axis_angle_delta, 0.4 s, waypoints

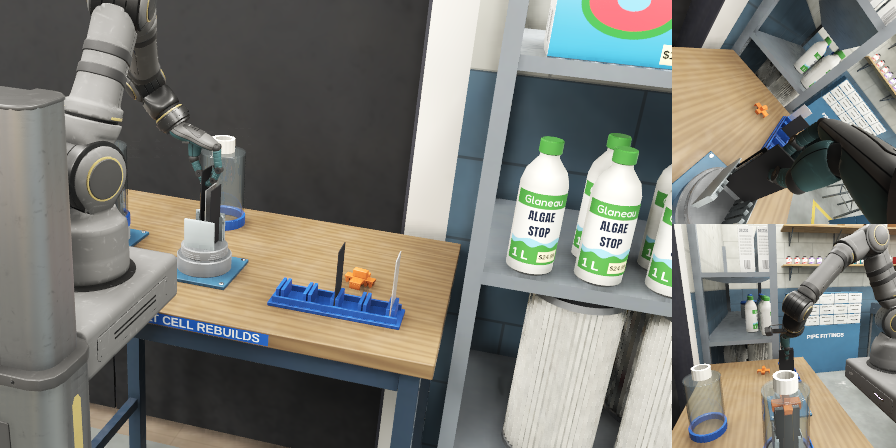R 416 -46 192, -2 -10 -100, 0 -100 10, 0, tips 13 33 104, 18 45 105, 4 46 105. Base. Camera -861 -577 657, 91 19 -37, 24 -97 8

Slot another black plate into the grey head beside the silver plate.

position: 0.0 0.0 3.0; rotation: 0.06 -0.04 1.00 6.8; gripper: 1.2; thumb: 0.0 -0.7 0.0; index: -0.1 0.6 0.0; middle: 0.0 0.7 0.0
base: 0.0 0.0 0.0
